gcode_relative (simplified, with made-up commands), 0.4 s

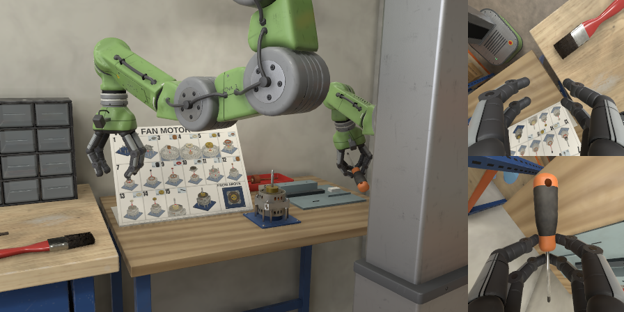R 426 -416 137, 0 -39 -92, 59 74 -31, 18, tips 18 -16 145, 18 19 146, -18 7 145, -18 -4 144. L 491 323 205, 0 0 -100, 67 74 0, 52, tips 18 34 147, 18 -34 147, -18 -34 146, -18 34 146. Base. Camera -458 600 423, 83 -52 -19, -53 -85 1

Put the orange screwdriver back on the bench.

T1 G91 G1 X-17.6 Y-6.7 Z-18.2 A7.5 B-1.8 C-15.4 S3.3
T2 G91 G1 X0.0 Y0.0 Z0.0 A0.0 B0.0 C0.0 S52.5
